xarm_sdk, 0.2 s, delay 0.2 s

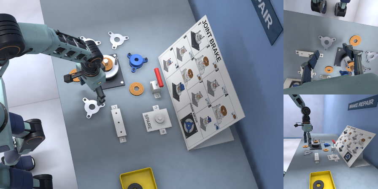R 407 55 917, 1 1 -100, -41 91 1, 95. Base. Camera 278 -641 2384, 19 39 -90, 96 -25 9
arm.set_servo_cartesian([407.0, 55.1, 917.5, 179.5, 0.9, -155.7])
arm.set_gripper_position(583)
base.move(0.0, 0.0, 0.0)

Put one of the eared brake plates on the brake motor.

arm.set_servo_cartesian([397.8, 42.0, 872.1, 180.1, 0.7, -149.8])
